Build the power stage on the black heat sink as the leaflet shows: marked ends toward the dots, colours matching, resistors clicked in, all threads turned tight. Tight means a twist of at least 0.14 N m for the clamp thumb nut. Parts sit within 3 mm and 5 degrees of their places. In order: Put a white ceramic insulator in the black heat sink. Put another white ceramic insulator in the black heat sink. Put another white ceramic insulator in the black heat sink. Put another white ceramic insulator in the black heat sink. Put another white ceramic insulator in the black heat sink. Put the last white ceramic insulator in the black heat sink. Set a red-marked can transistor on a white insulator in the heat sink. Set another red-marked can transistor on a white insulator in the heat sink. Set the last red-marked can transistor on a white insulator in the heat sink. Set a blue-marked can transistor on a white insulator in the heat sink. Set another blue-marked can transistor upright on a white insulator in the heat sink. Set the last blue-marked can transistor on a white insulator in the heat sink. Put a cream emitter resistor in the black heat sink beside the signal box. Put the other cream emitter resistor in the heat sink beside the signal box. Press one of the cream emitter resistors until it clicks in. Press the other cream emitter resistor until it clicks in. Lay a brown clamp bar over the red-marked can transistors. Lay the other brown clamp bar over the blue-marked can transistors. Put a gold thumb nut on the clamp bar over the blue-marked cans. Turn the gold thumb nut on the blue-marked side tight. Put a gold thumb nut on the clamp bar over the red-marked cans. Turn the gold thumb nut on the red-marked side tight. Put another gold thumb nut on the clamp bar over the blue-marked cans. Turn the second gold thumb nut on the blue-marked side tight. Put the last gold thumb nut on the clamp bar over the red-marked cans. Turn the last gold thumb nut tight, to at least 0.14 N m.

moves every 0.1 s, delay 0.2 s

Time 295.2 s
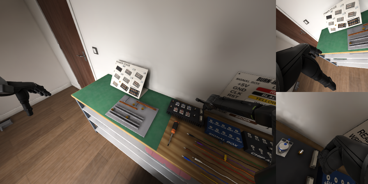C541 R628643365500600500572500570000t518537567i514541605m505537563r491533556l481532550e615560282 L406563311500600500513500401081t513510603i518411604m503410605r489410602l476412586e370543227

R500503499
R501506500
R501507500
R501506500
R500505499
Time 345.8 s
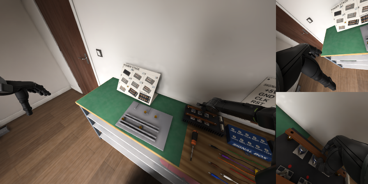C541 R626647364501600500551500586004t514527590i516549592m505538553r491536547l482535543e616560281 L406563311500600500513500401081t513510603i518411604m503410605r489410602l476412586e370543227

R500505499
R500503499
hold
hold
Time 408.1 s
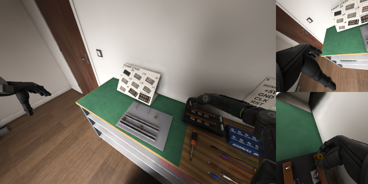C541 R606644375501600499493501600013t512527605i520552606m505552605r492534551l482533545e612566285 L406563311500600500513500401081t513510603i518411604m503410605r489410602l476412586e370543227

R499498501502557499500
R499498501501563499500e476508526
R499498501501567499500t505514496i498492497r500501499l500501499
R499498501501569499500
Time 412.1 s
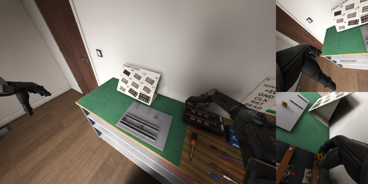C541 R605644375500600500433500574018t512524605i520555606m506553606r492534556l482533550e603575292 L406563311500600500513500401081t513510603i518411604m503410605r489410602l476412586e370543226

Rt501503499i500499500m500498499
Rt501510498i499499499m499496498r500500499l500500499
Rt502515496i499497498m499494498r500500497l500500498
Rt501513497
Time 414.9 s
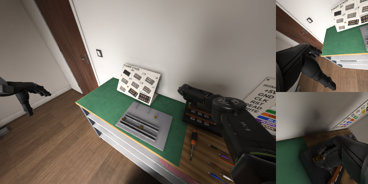C541 R605644375501600500600499494013t510526604i520551605m505552606r491536547l482535543e587571306 L406563311500600500513500401081t513510603i518411604m503410605r489410602l476412586e370543227

R499498499500480500500t500498500i500501500m500501500
R500499498499465500500t500498500i500502500m500501499e532486482
R500500498499449501500t500497500i500503500m500501499
R501500497499438501500t501496500i500505500m500505499r500500501l500499502
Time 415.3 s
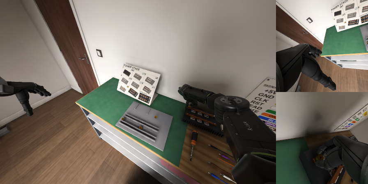C541 R605643375501600500600499508017t510524605i520552605m504555607r491535547l482535543e593567303 L406563311500600500513499401081t513510603i518411604m503410605r489410602l476412586e371543226

R500500497500431501500t502497500m501504500r500499503
R500500496500431500500i500503500l500498505e535490467
R500500497500435501500t502500500m501500500r500499506l500500503
R500499497500440501500l501500502
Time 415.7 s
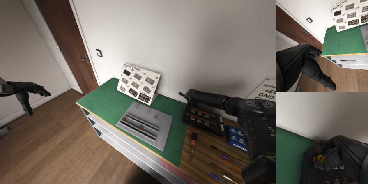C541 R605643375500600499570500571025t511520605i520557605m505558606r491534549l481534544e607563292 L406563311500600500513500401081t513510603i518411604m503410605r489410602l476412586e370543226

R501499499501447501500l501500501
R502498500502453500500r500500502l500500501
R502497501502458500500l500500501
R502497501502458500500l500500501e497526497
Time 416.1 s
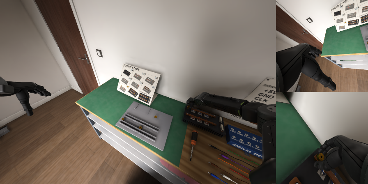C541 R605644374500600498509502600025t512521605i520558605m505558606r491534554l482533547e611563287 L406563311500600500513500401081t513510603i518411604m503410605r489410602l476412586e370543227

R502498500501452500500l500500501
R501499499501446501500l500500501
R499499498501456502500
R497500498502473502500
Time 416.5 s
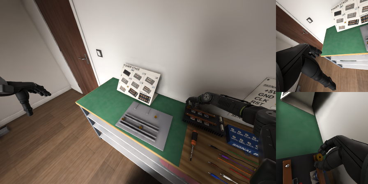C541 R606643375502600498459502591025t512521605i520558605m505558606r491534555l482533549e608571289 L406563311500600500513500401081t513510603i518411604m503410605r489410602l476412586e370543227

Rl501500501
hold
hold
Rl500499500
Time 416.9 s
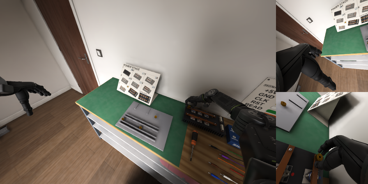C541 R605643375500600500433500574025t512521605i520558605m505558606r491534555l482533549e603575292 L406563311500600499513499401081t513510603i518411604m503410605r489410602l476412586e371543226

R500499499t500506500i500495500m500494500
hold
Rt500506500i500495500m500494500
Rt500501500i500495500m500494500
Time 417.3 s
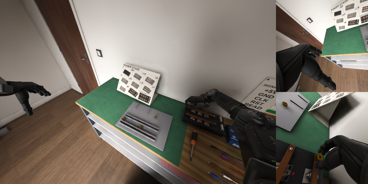C541 R605643375500600500433500574020t513523605i520555605m505555606r492534555l482533550e603575293 L406563311500600500513500401081t513510603i518411604m503410605r489410602l476412586e370543227

Ri500499500m500494500
Rt501506498i499498499m500497498
Rt501513496i499496498m500496497r500501498l501501499
Ri499495498r500500497l501500498
R500499499500508500500
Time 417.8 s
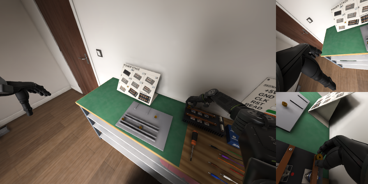C541 R606643375500600500433500574015t513525605i520553605m506551606r492534555l482533549e603575293 L406563311500600500513500401081t513510603i518411604m503410605r489410602l476412586e370543226

R500499499500526500500m499495498r500500498l500500498
R500498499500543500500r500500498l500500498
R499498498501549500500t501512497i499494499r500500498
R498498498502548501500t502512496i499493498m500495497r500500498l501501498
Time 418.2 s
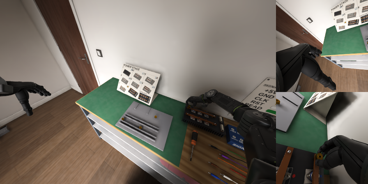C541 R606643375501600499452502588013t512526604i520553605m505551605r492534552l482533547e609572288 L406563311500600500513500401081t513510603i518411604m503410605r489410602l476412586e371543227

R497499499502545502500t502514496i499492498m500494498r500500498
R497499499501546502500m500494497r500500498l500501498
R498498500501549501500r500501498l500500498
R498498500501554500500t504513496m500493497l500500498
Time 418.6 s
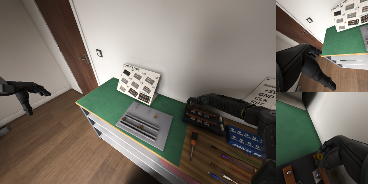C541 R605644375500600499505501600012t511527604i521553605m505551605r492534550l482534545e612565286 L406563311500600500513500401081t513510603i518411604m503410605r489410602l476412586e370543227

R499498501502560499500
R499498501501565499500
R499498501501568499500t506513496r500501499l500501500
R499498501500569499500
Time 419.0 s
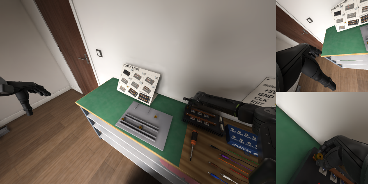C540 R605643375499600500565501576013t510527604i521552605m505551605r492534548l482534543e608567291 L406563311500600500513500401081t513510603i518411604m503410605r489410602l476412586e370543227

R498499500499569499500e443510542
R498498500499559499500e441504540
R498497500500538499500
R498497501500519499500t507516495i498495498m499495498r499501499
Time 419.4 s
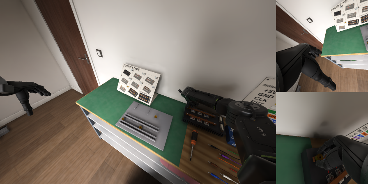C540 R606644375499600500599501510013t510525604i520551605m505550605r492535547l482535543e593570303 L406563311500600500513500401081t513510603i518411604m503410605r489410602l476412586e371543227

hold
R499498500
Rt508515495
Rt507512497i499495498m500495498
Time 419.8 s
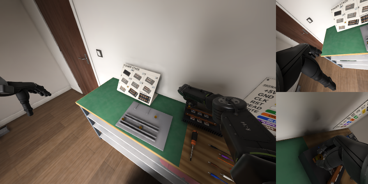C540 R605644375501600500600499494013t510526604i519552605m504551605r491536547l482535543e587571306 L406563311500600500513500401081t513510603i518411604m503410605r489410602l476412586e370543227

R499498500500499500500t503505499i500498499m500498499
R499498500500497501500t500499500i501500500m500501500
R500498500499485501500t500499500i500501500m500501500e512489497
R500499499499471501500t500498500i500502500m500501500
